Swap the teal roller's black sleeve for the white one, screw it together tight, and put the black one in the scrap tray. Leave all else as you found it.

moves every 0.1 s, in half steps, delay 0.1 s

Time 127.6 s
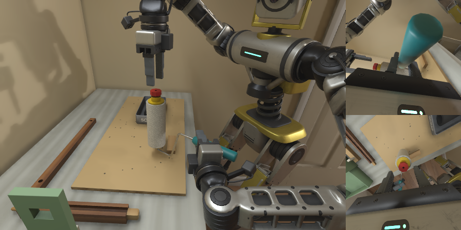C529 R488542375501600501530499595055e503485445 L519576359494500600500600500025e593562302

R501494527 L490502510494496506500
R503490545 L483502520489492511500e501508504
R504488558 L476504527482488515500e504508504
R502486565 L469508531477484517500
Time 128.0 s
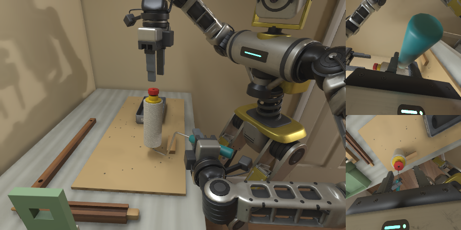C529 R488541384501600500530499595055e502482455 L515577363487509599494599491025e594563303

R502486568 L464510532474484517500
R502486568e505484565 L464512532473484515500
R504486566e509486564 L464514532472484517500
R504486566 L464514532472484517500
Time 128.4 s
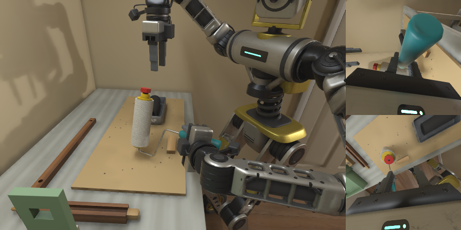C529 R489537399501600500530500595055e503478470 L507580370473527592485594468025e592561302

R502486565 L464516532472484514500
R502486565 L466518531470486513500
R502488562 L466518528469486514500
R501490550 L466518525470486513500
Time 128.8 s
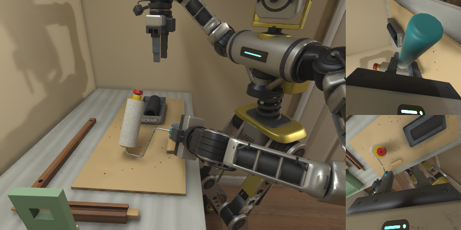C529 R489535413501600500530499595055e504479484 L499584377460544580482582445025e587559302

R501494533 L467520527469488511500
R501498516 L467522524469488511500
L467518524469488511500
L469518522467488510500e448490518
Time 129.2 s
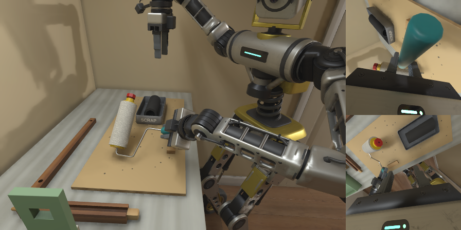C529 R489534418501600500530499595055e505479488 L492588382449559563483565426025e577555303

L470518521466488508500e445494524
L470520518466488508500
L472522517466490508500
L474528514466490505500
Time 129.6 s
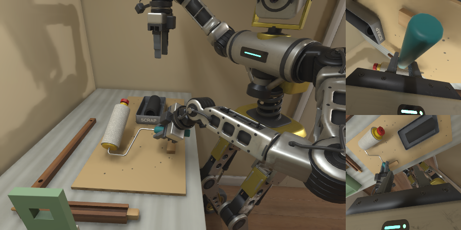C529 R489534418501600501530499595055e505479488 L485593387441570541488543410025e565556310

L476532513466492505500
L477532511466494505500
L483534508466494505500
L487532507469494505500
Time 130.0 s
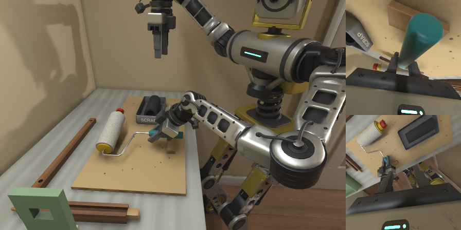C529 R489534418501600501530499595055e505479488 L481601389438576518493517402025e555559319

L490530504473496504500
L493520501480498503500
L496514501487498498535e483494517
L499508501494500497500
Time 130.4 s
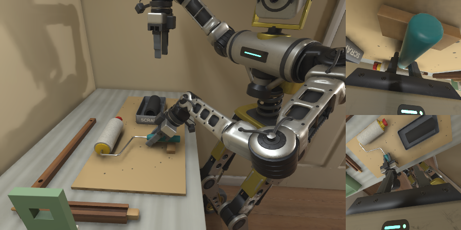C529 R489534418501600501530499595055e505479488 L479606390436577503496501400040e550559326

hold
hold
L500500500500500500500
L500500500
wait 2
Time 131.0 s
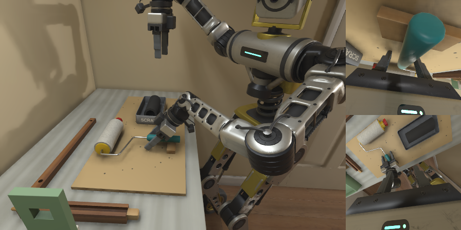C529 R489534418501600501530499595055e505479488 L479606390436577503495500400060e550559326

L504488499
L508472500
L516448499
L521426499
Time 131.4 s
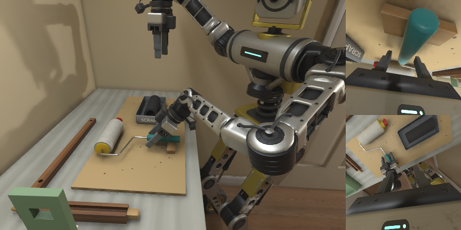C529 R489534418501600501530499595055e505479488 L481600390436577503495500400060e550557324

L527408499e493456482
L530404499e490450484
L528408497e492454489
L525418497e493460493
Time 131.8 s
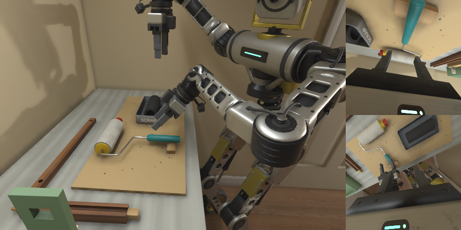C529 R489534418502600501530499595055e505479488 L487579390436577503495500400060e548547321

L518440499e494470497
R500500500 L511464500e496480499
L506484500
L500496500
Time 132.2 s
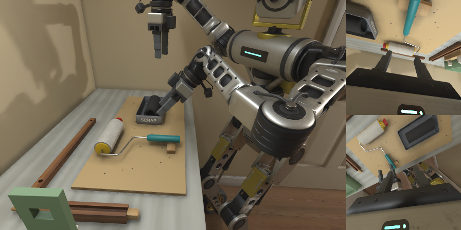C529 R489534418501600501530499595055e505479488 L490570390436577503495500400060e547542320

hold
hold
hold
hold
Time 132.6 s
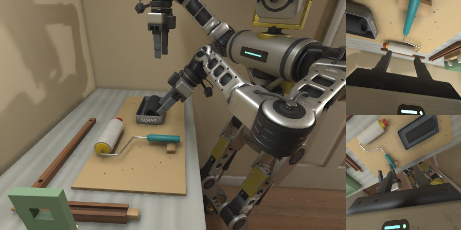C529 R489534418501600501530499595055e505479488 L490570389436577503495500400060e547542320

hold
hold
hold
hold
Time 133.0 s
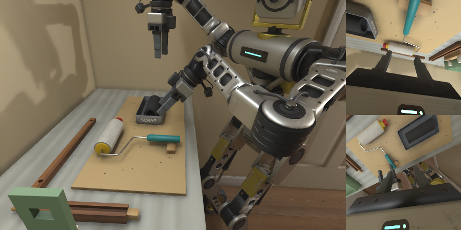C529 R489534418501600501530499595055e505479488 L490570390436577503495500400060e547542320

hold
hold
hold
hold
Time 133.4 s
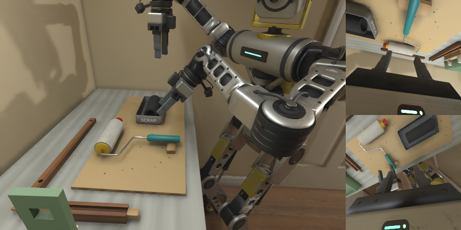C529 R489534418501600501530499595055e505479488 L490570390436577503495500400060e547542320

done
